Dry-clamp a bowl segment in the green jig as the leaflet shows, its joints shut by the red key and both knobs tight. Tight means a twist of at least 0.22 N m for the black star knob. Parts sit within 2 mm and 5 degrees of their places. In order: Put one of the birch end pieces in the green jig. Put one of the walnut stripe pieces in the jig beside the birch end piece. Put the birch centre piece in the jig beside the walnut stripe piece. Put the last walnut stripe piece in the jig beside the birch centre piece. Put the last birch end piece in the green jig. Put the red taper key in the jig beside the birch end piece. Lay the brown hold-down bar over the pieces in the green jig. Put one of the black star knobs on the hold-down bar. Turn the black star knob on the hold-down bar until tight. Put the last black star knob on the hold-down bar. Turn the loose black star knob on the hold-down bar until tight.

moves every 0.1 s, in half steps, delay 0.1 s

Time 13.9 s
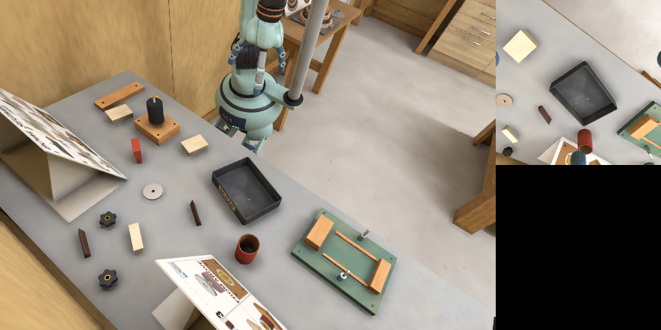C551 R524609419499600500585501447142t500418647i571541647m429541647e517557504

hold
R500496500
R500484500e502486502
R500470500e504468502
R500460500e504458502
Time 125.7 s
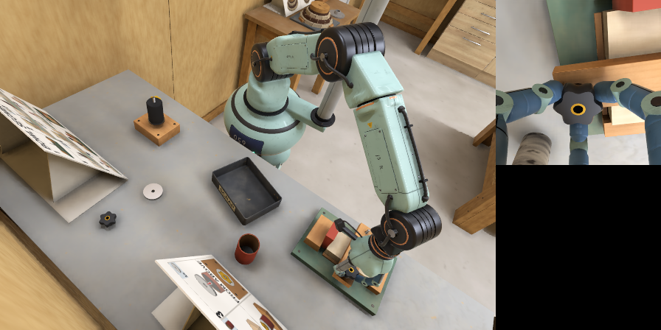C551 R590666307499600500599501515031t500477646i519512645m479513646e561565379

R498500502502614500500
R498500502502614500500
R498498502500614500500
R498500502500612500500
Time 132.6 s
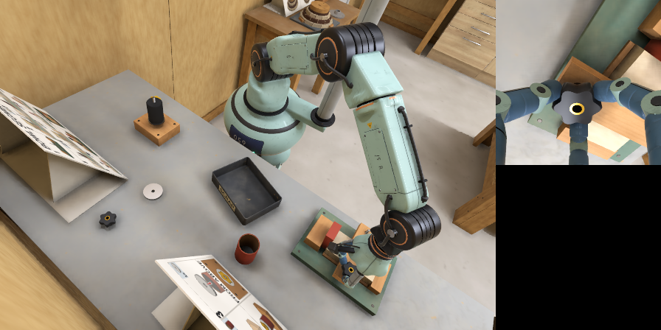C551 R590667307500600500564500577032t500475646i520511645m479513645e561565379

R498500500502612500500t500506498i493495497m508494497
R498500500500612500500t500507497i492494496m509494496
R498498502500612502500t500508497i491494495m510493495
R498498502500612502500
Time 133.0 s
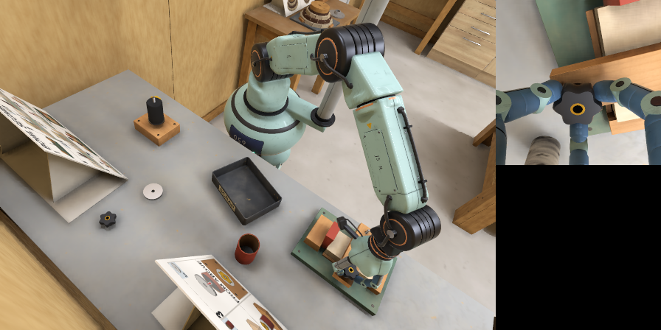C551 R590667307500600500600500503032t500476646i520512645m479513646e561566379

R498500502500612500500
R498498502500612500500i491493496m509493496
R498498502502612500500
R498498502502612500500
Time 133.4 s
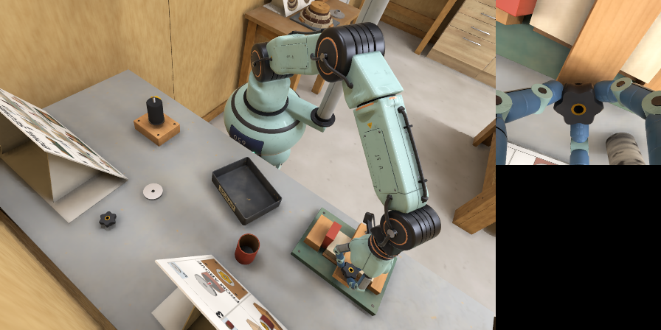C551 R590667307499600500561501421031t500477645i520512645m480514645e561566379

R498498502500610500500
R498498502500612500500
R498498502500612500500t500506498i489493495m507492496
R498500502500612500500
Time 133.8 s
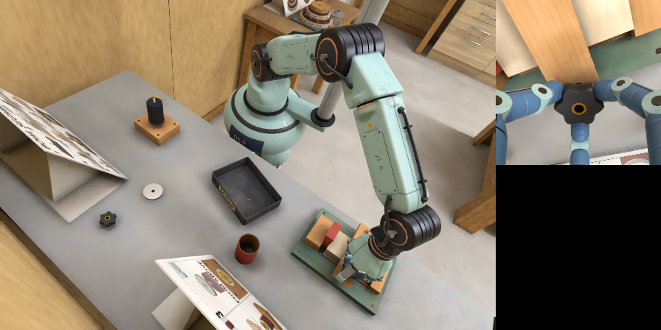C551 R590667307500600500492500400031t500477645i521512645m480514645e561566379

R498498502502612500500
R498498502502614500500
R498500502500614502500
R498498504500612502500
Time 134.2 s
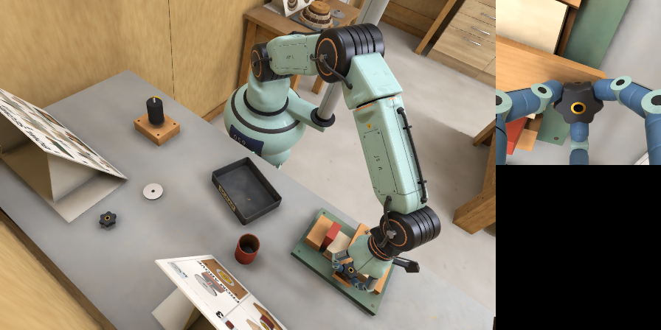C551 R590667307500600501420501440031t500476646i521511645m480513645e560566379

R498498504500610500500
R498500502500612500500t500508497i488495495m506493497
R500500502500612500500
R500500502502612500500
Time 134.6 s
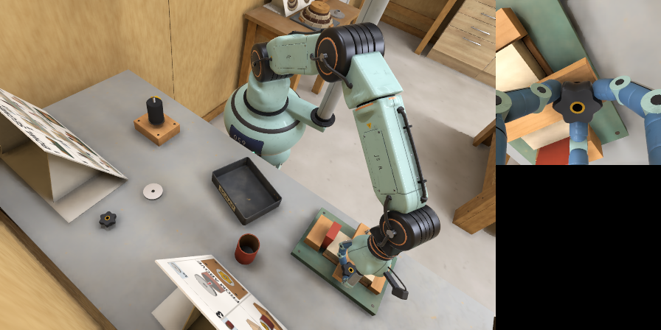C551 R590667307500600500405500531031t500475646i521510645m480511645e560566379

R500500502502604500500
R500500502500564502500
R500498502500522502500
R500498502500504500500
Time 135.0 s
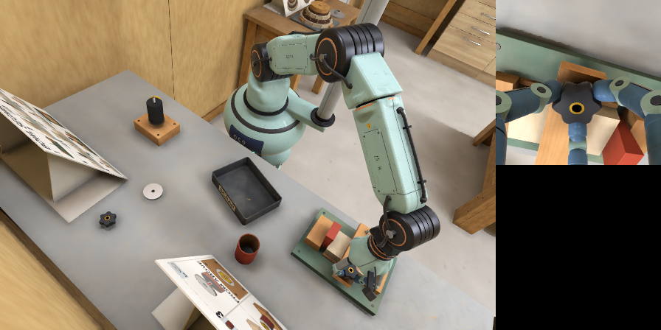C551 R590667307500600500438499579031t500475646i520511645m479511645e561566379

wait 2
Rt500506498i492496497m505496498
Rt500502499i497499499m502499499
R500500502500498500500t500499500i501501500m499501500
Rt500497500i503502500m497502500
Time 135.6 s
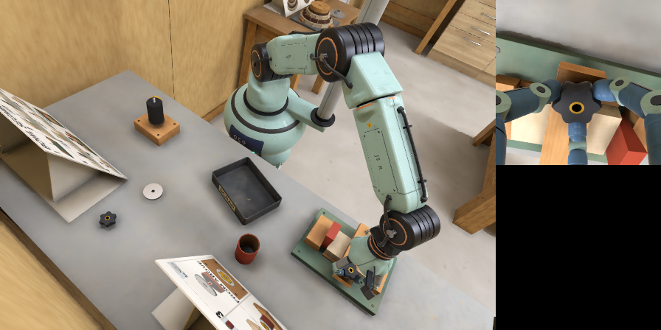C551 R590667307500600500439500580033t500474646i521511645m479511645e561565379

R500500502500496500500t500495500i504503500m496502500
R500500500500494500500t500494500i506504501m494504501
R500500500500486500500t500495500i505504501
R500500500500470500500i504503501
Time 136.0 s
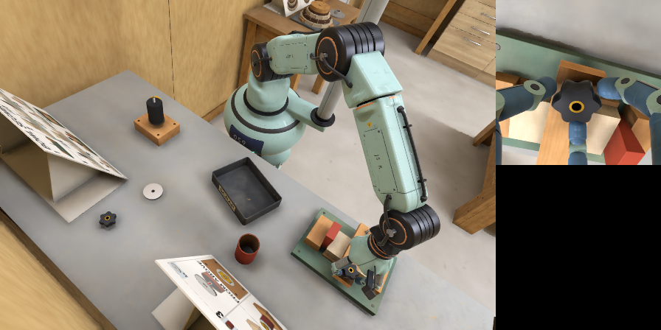C551 R590667307500600500435500576046t500468646i526515646m473515646e560565379

R500500500500436500500
R500500500500404500500m499501500
R500500500500388500500
R500500500500384500500
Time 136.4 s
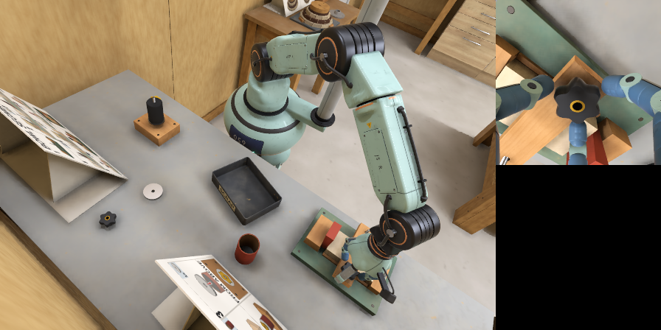C551 R590667307500600500405500532049t500467646i528516646m472516646e561565379

R500500500500384500500
R500500500500384500500
R500500500500386500500
R500500500500386500500
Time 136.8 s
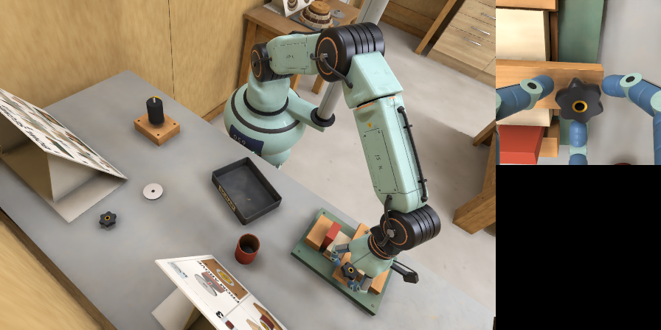C551 R590667307499600500415500448049t500467646i528516646m472516646e561566379

R500500500500384498500
R500500500500386498500
R500500498500386500500
R500500498500384500500
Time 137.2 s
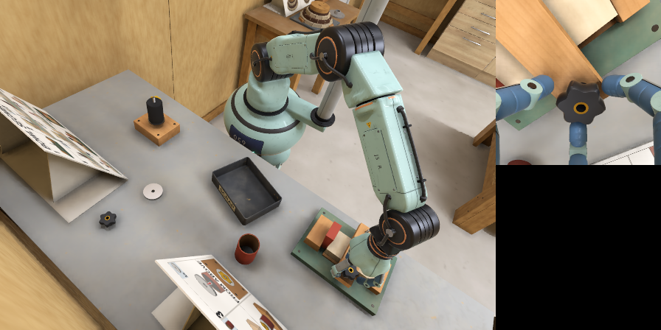C551 R590667307500600500496500400049t500467646i528516646m472516646e560565379

R500500500500384500500
R498500500500386500500
R500500500500386500500
R500500500500386500500
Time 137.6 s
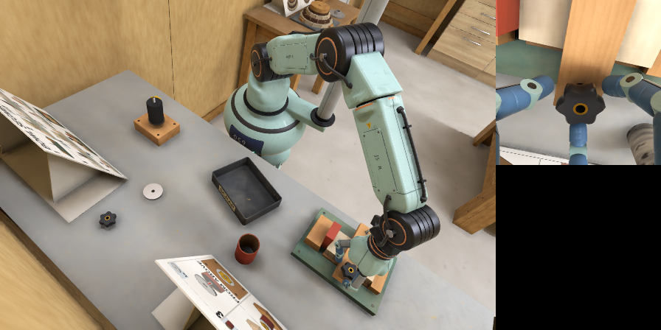C551 R590667307500600501574501433049t500467646i528516646m472516646e560566379

R500500500500384500500
R500500500498384500500
R500500500498384500500
R500500500500386500500
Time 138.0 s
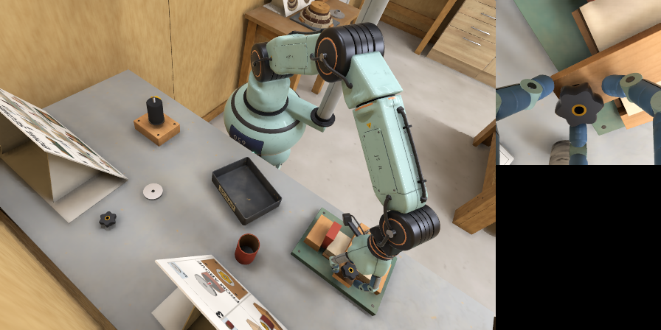C551 R590667307500600500600500503049t500467646i528516646m472516646e560566379

R500500500500384500500
R500500500500384500500
R500500500500386500500
R500500500500392500500
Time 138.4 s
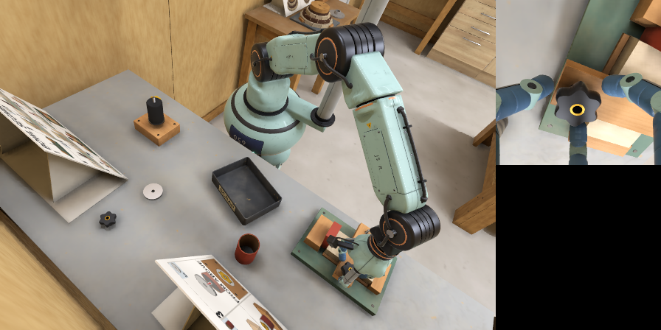C551 R590667307500600501562500579049t500467646i528516646m472516646e560566379

R500500500500434500500
R500500500500476500500
hold
hold
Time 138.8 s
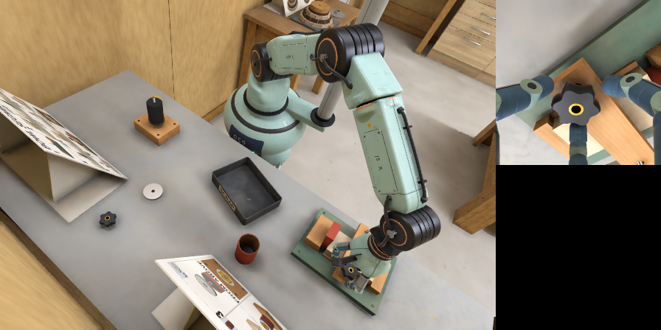C551 R590667307499600501525499597049t500467646i528516646m472516646e561566379

R500500500500504500500t500505500i495497500m505497500
R500500500500508500500t500511500i490494500m510494500
R500500500500512500500t500511500i490494500m510494500
R500500500500518500500t500501500i499500500m501500500
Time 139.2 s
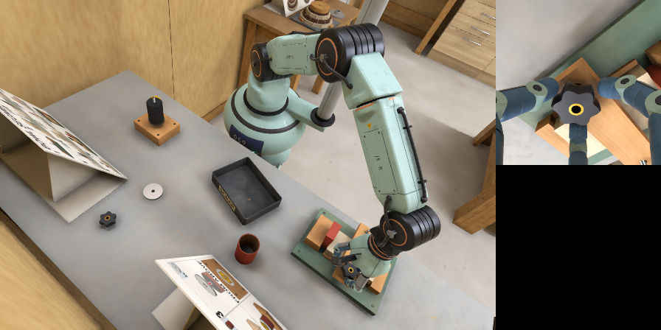C551 R590667307500600501529499596037t500474646i522513647m476514647e561566379

R500500500500532500500t500500498i498499498m504498497
R500500500500548500500t500504497i494497496m508495495
R500500500500576500500t500502499i497498498m504498498
R498498500500602500500t500503499i497499498m504498498
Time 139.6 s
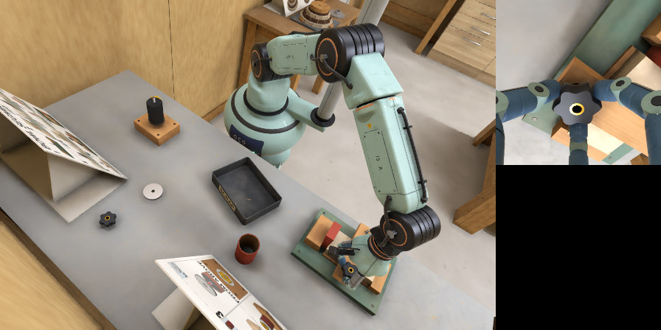C551 R590667307500600501556500583033t500474645i520511645m479513645e561566379

R498498500500610500500t500503499i496498498m505497498
R498500502500614500500t500505498i494497497m506495497
R500498502500614500500t500505498i493496497m508494496
R498498500502614500500t500506498i492495497m509493496
